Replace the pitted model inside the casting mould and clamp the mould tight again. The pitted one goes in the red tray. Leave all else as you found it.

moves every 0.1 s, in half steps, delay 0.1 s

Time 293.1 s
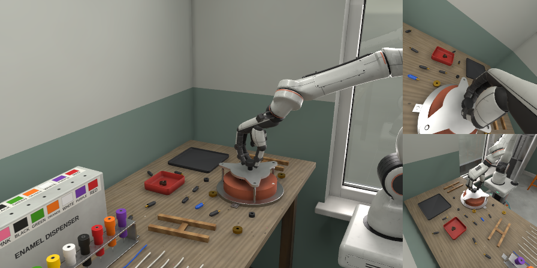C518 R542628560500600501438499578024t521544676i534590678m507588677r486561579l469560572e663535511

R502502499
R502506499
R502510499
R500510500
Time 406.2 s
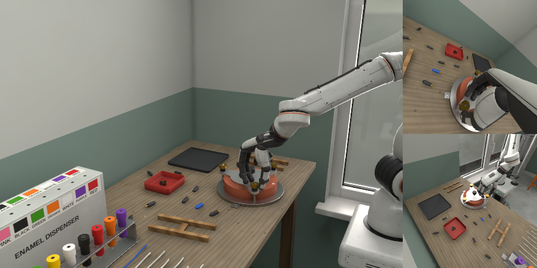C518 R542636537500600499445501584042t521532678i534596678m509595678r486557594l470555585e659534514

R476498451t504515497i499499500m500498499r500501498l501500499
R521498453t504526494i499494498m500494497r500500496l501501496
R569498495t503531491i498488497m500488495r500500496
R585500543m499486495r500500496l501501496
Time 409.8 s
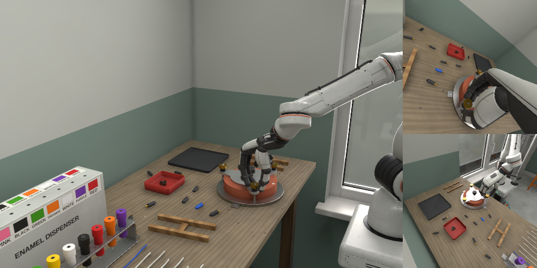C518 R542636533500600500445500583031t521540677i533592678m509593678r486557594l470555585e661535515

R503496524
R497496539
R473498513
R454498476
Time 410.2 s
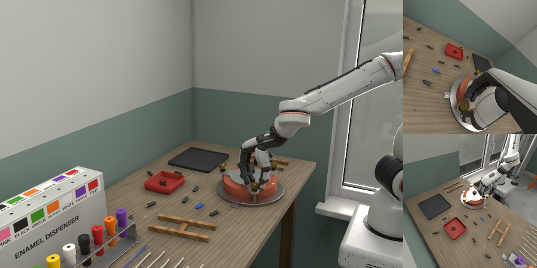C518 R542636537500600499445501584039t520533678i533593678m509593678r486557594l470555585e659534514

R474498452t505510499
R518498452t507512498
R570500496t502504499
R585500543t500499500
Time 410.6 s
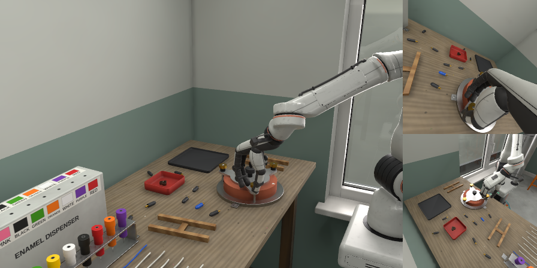C518 R539636529500600500445500584032t522541676i533593678m509595678r486557594l470555585e657534515

R536502553m499492498
R466502536i499491499
R425500502i500498500m499500500
R434500471m500501500
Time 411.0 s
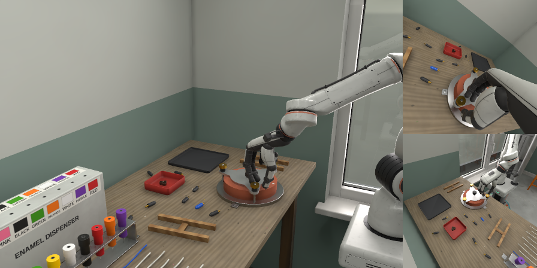C518 R543636537500600499445501583035t518536677i534593678m509592678r486557594l470555585e659535514

R473498451t507508500
R518496452t507511499
R570498496t501503500
R585498538
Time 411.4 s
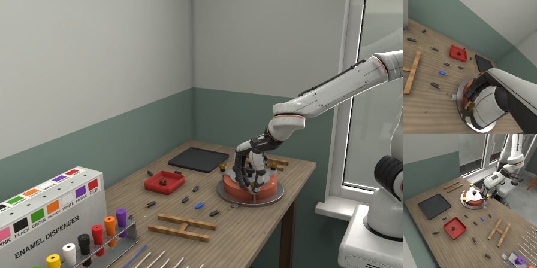C518 R540636529500600501445499583034t522541677i534593678m510599679r486557594l470555585e662535515

R535504533t499499500m499491498
R476506507
R457502493i499493499m500499500
hold
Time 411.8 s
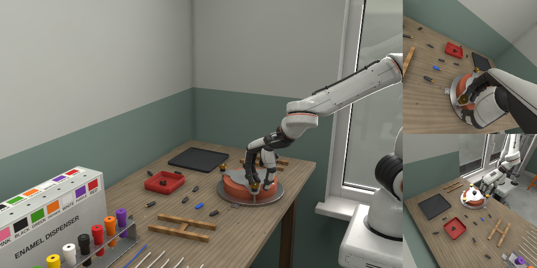C518 R544636533500600500445500583032t522540677i534594678m509592678r486557594l470555585e662535515

Ri500499500m500501500
R503498501i500502500
hold
hold
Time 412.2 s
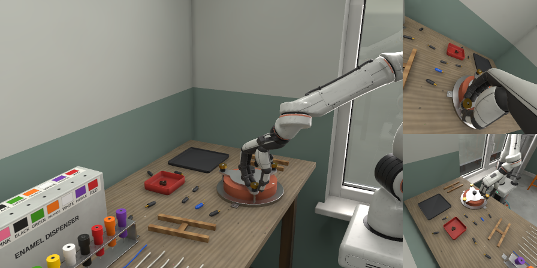C518 R543636533500600500445500583032t522540677i533593678m509593678r486557594l470555585e661535515

Rt500503500i500497500m500497500
Rt500505500i500496500m500495500
Ri500495500m500495500
Rt499504500i500495500m500495500
Rt499499500i501500500m500495500
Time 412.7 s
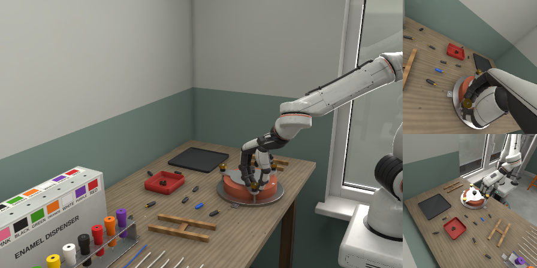C518 R543636533500600500445500583024t522544677i533589678m509589678r486557594l470555585e661535515

Rt500506498i500497499m500497498r500500499l500500499
Rt502519494i499492497m499492496r500501496l501501497
Rt503529490i498487496m499488494r500500496l501501496
Rt502523493i498490497m499490496r500500496
Ri498489497m500489496r500500496l501501496
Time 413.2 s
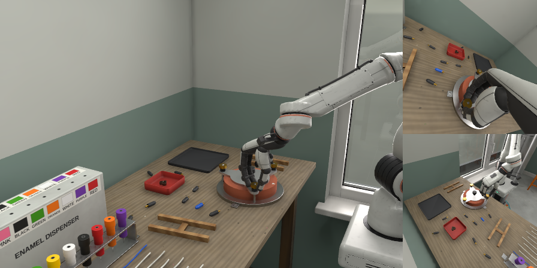C518 R543636533500600500445500583020t522546676i534588678m509587677r486557590l470556582e661535515

Rt502523493r500500496
Rm500489495r500501496l501501497
R501498502500508500500t503524492i498488496r500501496l500501497
R500498500500542500500t503525492m499488495r500501496l500501497
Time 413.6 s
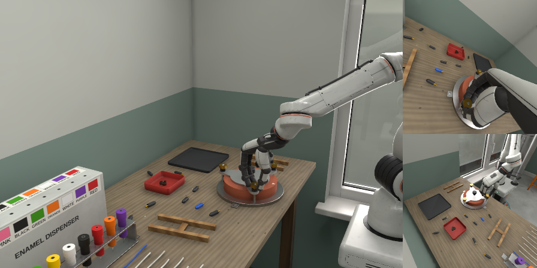C518 R543636533500600500445500584020t521546676i534587678m509587678r486557586l470557578e661535515

R498498501500580500500t503526491r500501496l500501497
R498498501500602500500t504529490i497486496m499486494r500501497l500501497
R499498503502608499500t507531488i497486495m500486493r500501497l500501497
R499498503501612497500t509531488r499502498
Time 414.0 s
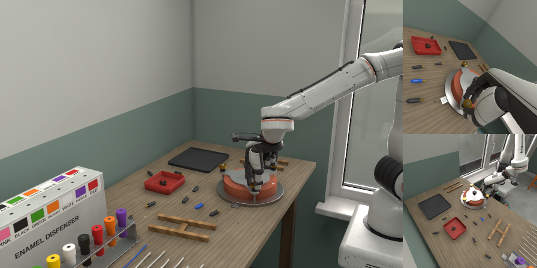C518 R542636533499600500502500600018t518547676i534586678m508587677r486558581l469559574e646534513

R499498503498614497500t510531489
R499496503499612498500r499502499
R502496503499612498500
R502498503499614498500
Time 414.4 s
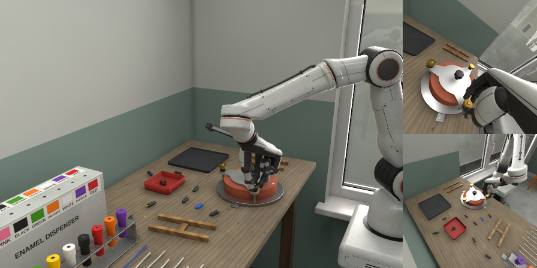C518 R542636533499600501582500557017t518547676i534585677m509587677r485560580l469559572e616541513

R502498503497610499500
R501496502497576499500t511530488m499485493
R503496501497532499500
hold
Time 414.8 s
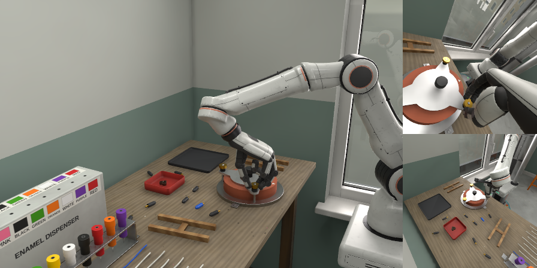C518 R542636533500600500600500506017t519548675i535586677m509587677r485560580l469559572e608545518

hold
Rt506518494i498491497m499490496
Rt501503499i500498499m500498499
Rt499499500i500501500m500501500
Rt500499500i500502500m501502500
Rt500499500i499502500m500502500
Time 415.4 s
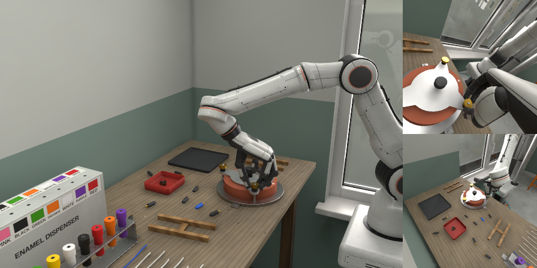C518 R542636533500600500600500506021t519546676i535587677m509589678r485560580l469559572e608545518

Rt500498500i500502500m500502500
Rt501493500i499506500m500506500r500499502l501498503
Rt502493500i499508500r500499505l500498505
Ri499506500r501496507l501497508
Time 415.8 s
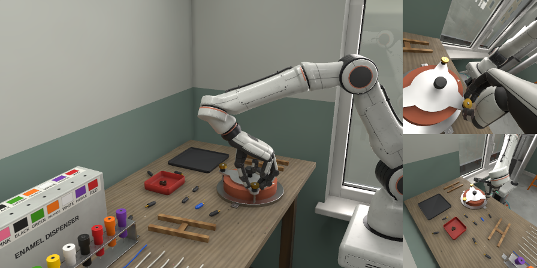C518 R542636533500600500600500506030t519541676i534592677m509593678r486560581l469558573e608545518

Rt501498501i500502501r500498508l501498507
Rr500500506l501500505
Ri500499500r500500506l501500502
Rt501500500r500500503l500500503
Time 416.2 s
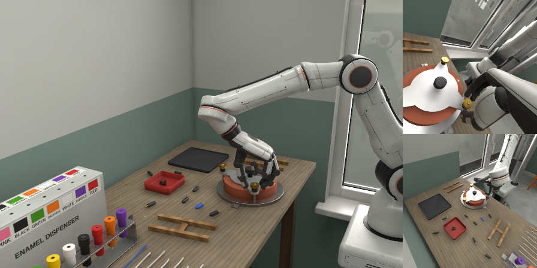C518 R542636533500600500600500506037t521538677i534596678m509596678r486558590l469556582e608545518

Rr500500503
Rr500500502l500500502
Rl501500501
hold
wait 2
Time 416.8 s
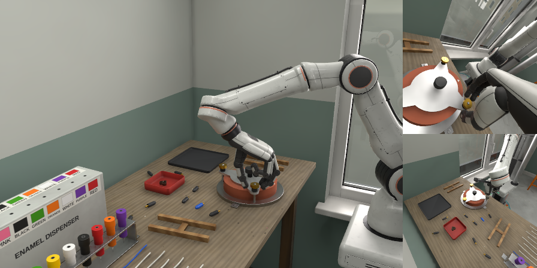C518 R542636533500600500600500506036t521538676i534595678m509596678r486557594l470556585e608545518

R504498502
hold
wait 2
R504498500500454500500
R504498500500408500500
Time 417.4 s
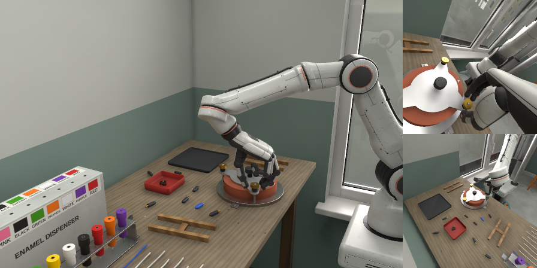C518 R542636534500600500600500510036t521538676i534595678m509596678r486557594l470556585e610544516

R502496496501390502500
R503496498501388502500
R504496500500386500500
R504496500501388502500
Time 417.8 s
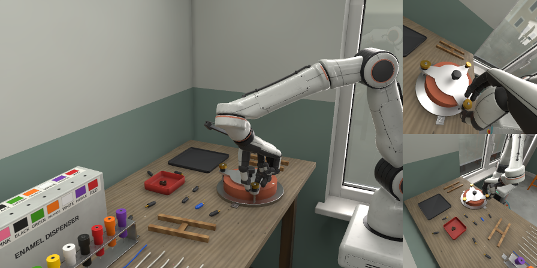C518 R542636533500600499561501579036t521538676i534595678m509596678r486557594l470556585e626538512

R504496500501388502500
R504496500501388502500
R503498501501394502500
R503498501499400503500
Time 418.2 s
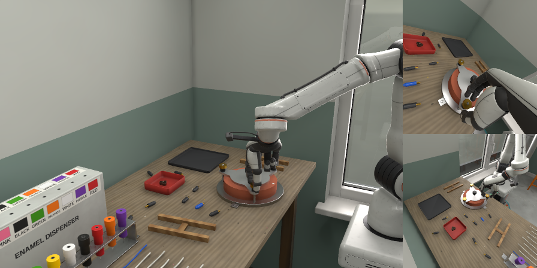C518 R543636533501600500482500598036t521538676i534595678m509596678r486557594l470556585e651534514

R504496500499432503500
R503496501500474504500
R500498500
hold
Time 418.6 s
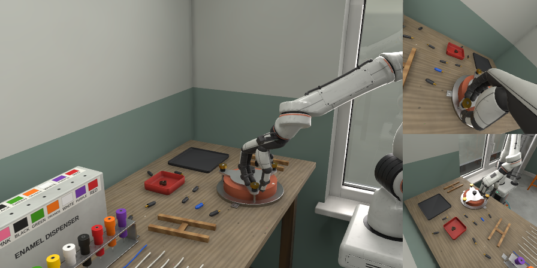C518 R543636533500600500445500583036t521538676i534595678m509596678r486557594l470556585e661535515

Rt500501500i500499500m500499500
R501498502500500500500t500505500i500496500m500496500
hold
Rt500504500i500496500m500496500
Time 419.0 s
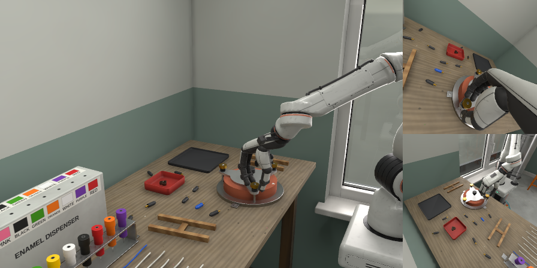C518 R543636533500600500445500584032t522540676i534593678m509593678r486557594l470556585e662535515

R503500501t500504500i500496500m500496500
Ri500496500m500496500
Rt500504500i500496500m500496500
Rt500499500i500501500m500496500
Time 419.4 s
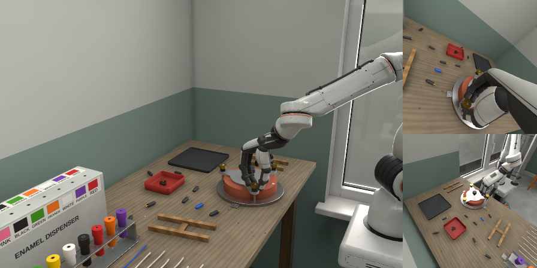C518 R543636533500600500445500584024t522544677i534589678m509588678r486557594l470556585e662535515

Rm500496500
Rt500503499i499497499m500499499
Rt501515496i499491498m500495497r500500497l500500498
Rt501519495i498489498m500493497r500500496l501500496
Rt501518495i498490497m499492497r500500496
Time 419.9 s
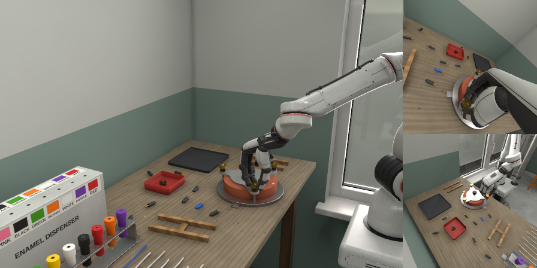C518 R543636533500600500445500584020t521546676i534588678m509586677r486557592l470556583e662535515

Rt502521494i498489497m499491497r500500496l501501496
Rt503522493i498488496m499490496r500500496l501501496
Rr500500496
Rr500501496l500501497
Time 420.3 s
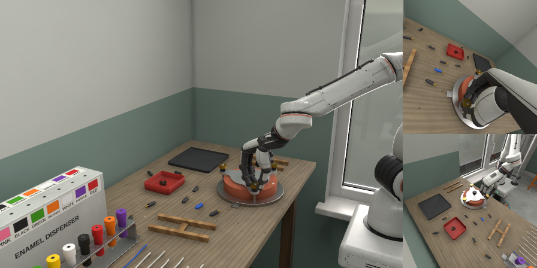C518 R543636533500600500445500584019t521547676i534588678m508585677r486557587l470557578e662535515

Ri498488496m500491496r499501496l500501497
R500500500500502500500
R500500500500534500500r499501496l500501497
R500500500500574500500t503524492i498487496m500490496
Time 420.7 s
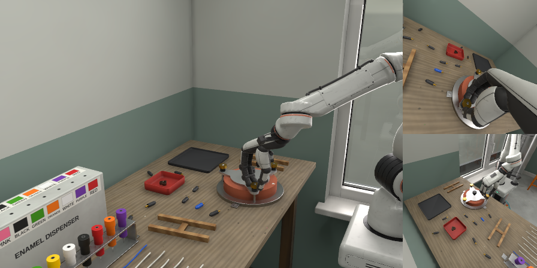C518 R543636533500600500453500589019t520547676i534588678m509586677r486558583l469558575e659534515

R498500501500600500500t505527491i498486496m499488495r500502498l500501498
R498498501499610498500t507530489i497485495m499486494r500502498
R498498501501612497500t509532488m499485493
R498500504501612497500i496485494m500487494r499502499
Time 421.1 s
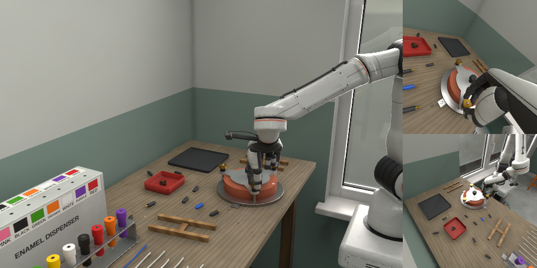C518 R543636533499600500529500596017t516547676i534586678m508584677r486560580l469559573e635536512

R498498504499612498500t512531488
R499498505499614498500
R499498505499614498500
R500498507497614499500t513532489
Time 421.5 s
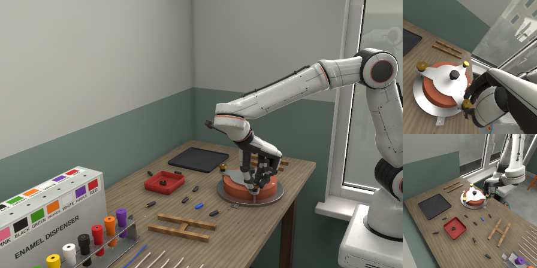C518 R542636533500600501590500543017t516547675i534586677m509584677r485561580l469559573e613542514

R501498506497584499500
R501498506499540498500t514532488
hold
Rt515532488i497484494
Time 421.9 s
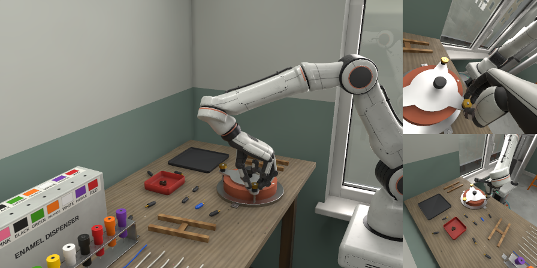C518 R542636533501600500600499506017t516547676i534586677m509585677r485561580l469559573e608545517

hold
Rt516532488
Rt511523492i497489496m499491496
Rt503507498i499497499m500497499
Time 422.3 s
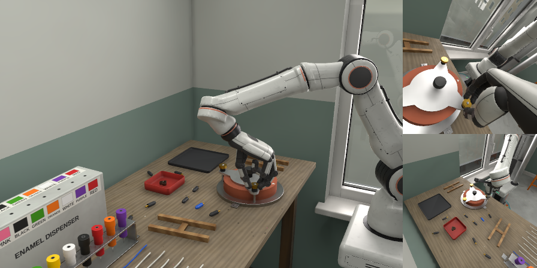C518 R542636533501600500600499506017t517547676i535587677m509584677r485561580l469559573e608545517

Rt499500500i500501500m500501500
Rt500499500i500501500m501501500
R503498505t501499500i500502500m500502500
Rt501498500i500503500m500503500
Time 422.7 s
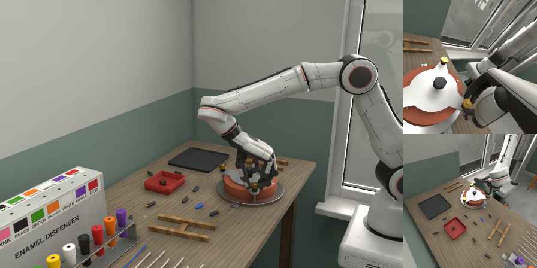C518 R542636533501600500600499506022t515544676i535588678m509586677r485561580l469559573e608545518

Rt503494500i500507500m500507500r500499502l500499502
R502498503t505493500m500509500l501497504
Rt505494500i499504500m500508500r500497509l501497508
Rt503498501m500503501r500498506l501499505
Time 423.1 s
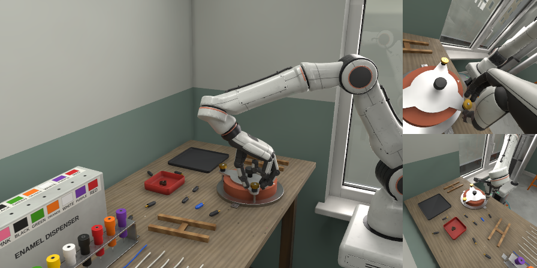C518 R542636534501600500600499506035t519538676i535595678m509594677r485560582l469557575e608545518

Rl501500503
Rr500500503l501500502
hold
Rr500500503l500500502
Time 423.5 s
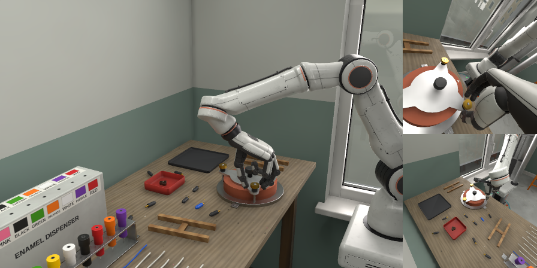C518 R542636534501600500600499506037t521537677i534595678m509596678r486558589l469556580e608545518

Rr500500503l500500502
Rr500500503l500500503
Rl501500502
R503498501498490501500r500499502l501500502
R503498501498450501500
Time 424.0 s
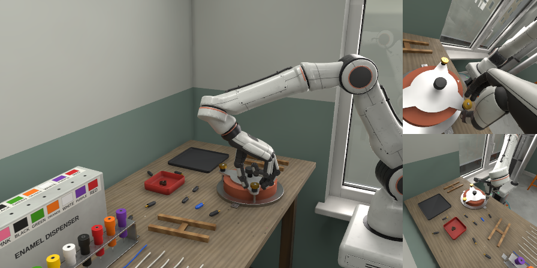C518 R542636534501600500600499506037t521537677i534595678m509596678r486558593l469556584e608545518

R503498498501408502500
R503496498501392502500
R504496500500388500500
R504496500500388500500
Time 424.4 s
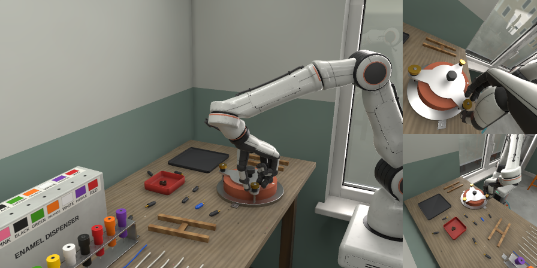C518 R542636533500600499581500558037t521537677i534595678m509596678r486557594l470556585e617541513

R504496500501388502500
R504496500501388502500
R504498500501390502500
R504498500499394503500
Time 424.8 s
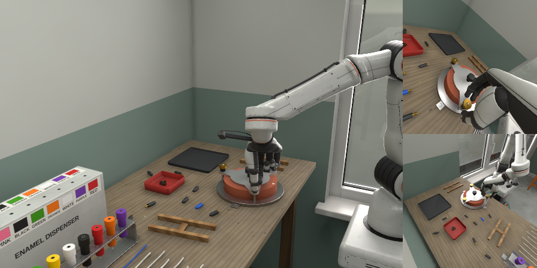C518 R543636533501600500500500600037t521537677i534595678m509596678r486557594l470556585e645534513

R505496501499400503500
R504496502500436504500
hold
hold
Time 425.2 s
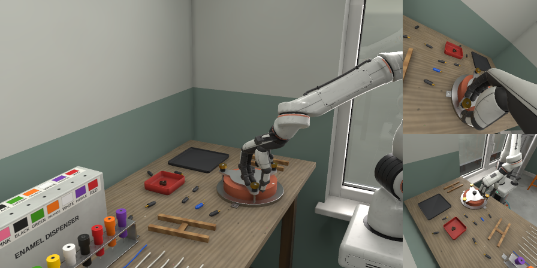C518 R543636533501600500445500583037t521537677i534595678m509596678r486557594l470556585e661535515

hold
hold
R501498502500500500500
Rt501506500i500497501m500495500
hold
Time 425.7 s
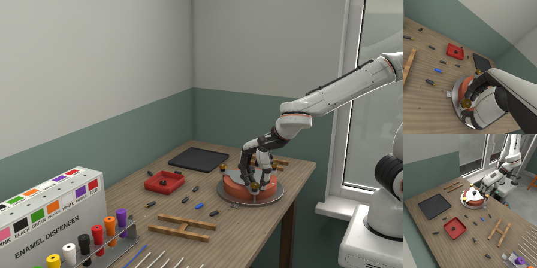C518 R543636533500600500445500584037t521537677i534595678m509596678r486557594l470556585e662535515

Rt501506500i500496500m500495500
Rt500505500i500493500m500494500
Rt500505500m500495500
Rt500502500i500494500m500494500
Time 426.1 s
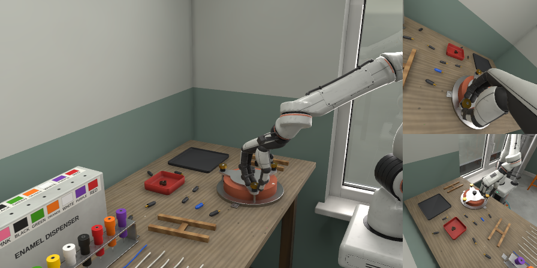C518 R543636533500600500445500584023t522544677i534590679m509588678r486557594l470556585e662535515

Rt500500499i500500499m500494499
Rm500498500
R502500499t501514496i499491497m500496497r500500498l501500498
Rt502526492i498485496m500491495r500500496l501500496
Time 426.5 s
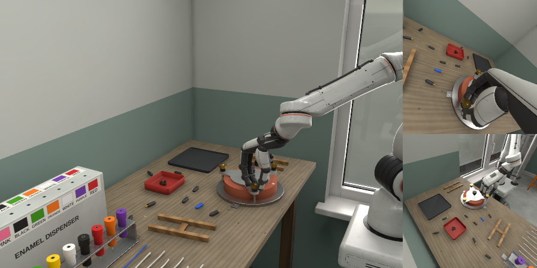C518 R543636533500600500445500584022t521544677i534590678m509585678r486557594l470556585e662535515

Rt502526492i498484496m499489495r500500496
Ri497485496r500500496l501501496
Rr500500496l501501496
Rt503525492r500501496
